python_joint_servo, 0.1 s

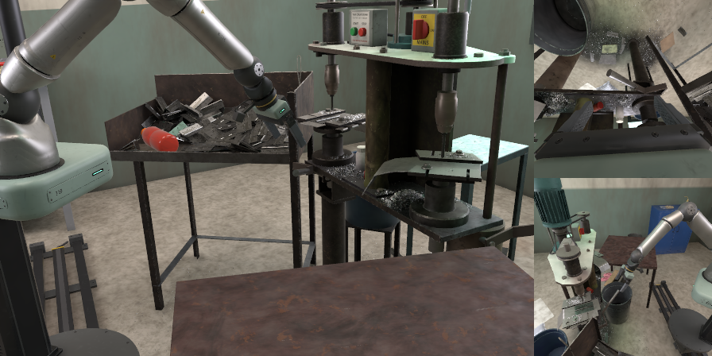R joints -14 46 31 97 -42 16 17, 550 411 831, 30 39 -87, -79 61 0, 110. Torso joints 460. Base. Camera 953 -844 1190, -33 88 -34, 94 33 -5
arm.servo_j([-0.249, 0.801, 0.534, 1.690, -0.739, 0.288, 0.295])
arm.gripper.move(0.110)
torso.move(0.460)
base.move(0.000, 0.000, 0.000)

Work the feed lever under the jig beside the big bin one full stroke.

finish()
